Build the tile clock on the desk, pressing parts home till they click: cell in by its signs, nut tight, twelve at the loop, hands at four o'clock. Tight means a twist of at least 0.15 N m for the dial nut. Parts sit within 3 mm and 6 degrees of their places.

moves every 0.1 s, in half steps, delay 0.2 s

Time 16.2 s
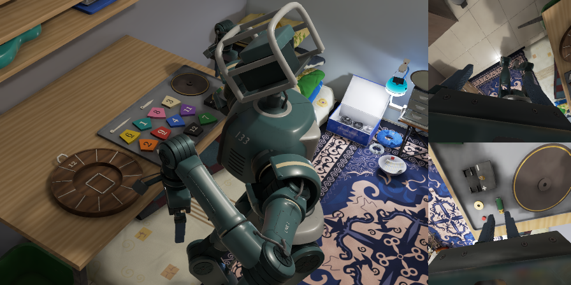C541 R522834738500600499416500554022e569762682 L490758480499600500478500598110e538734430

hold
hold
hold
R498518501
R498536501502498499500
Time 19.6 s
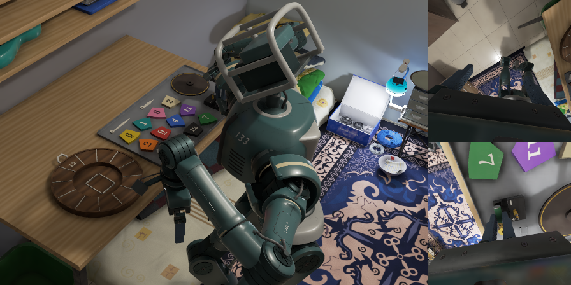C541 R523843713500600500415500553013e576748677 L489758479499600500478500598110e538734430

R501500502
hold
R500502500
R500510500
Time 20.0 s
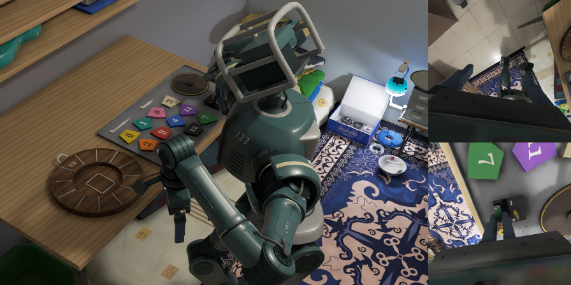C541 R523843713500600500415500553013e575747678 L490758479499600500478500598110e538734430

R500518500e489494506
R501522502e481492511
R501520502e483494511
R500516500e491500505
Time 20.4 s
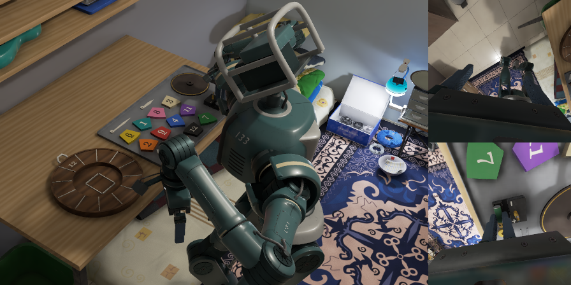C541 R523845713500600500415500553013e574747679 L490758479499600500478500598110e538734430

R501516497
R501520497
R501522497
hold
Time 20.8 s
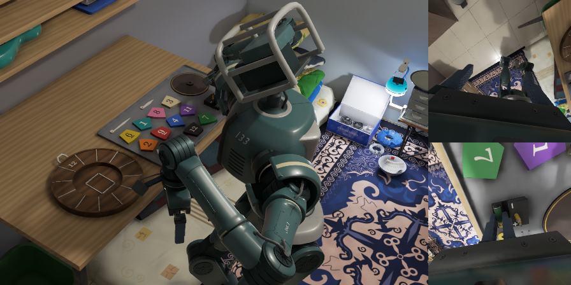C541 R523848713500600500415500553013e571747680 L490759479499600500478500598110e538734430

hold
R501518497
hold
R501516497
R499508498
R500500500500500500510
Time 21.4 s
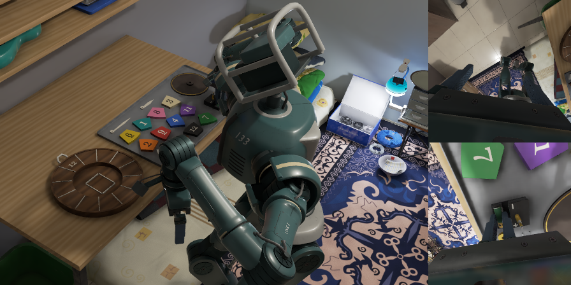C541 R523849713500600501415499553013e571747680 L490759479499600500478500598110e538734430

R500498500500500500506
hold
hold
hold
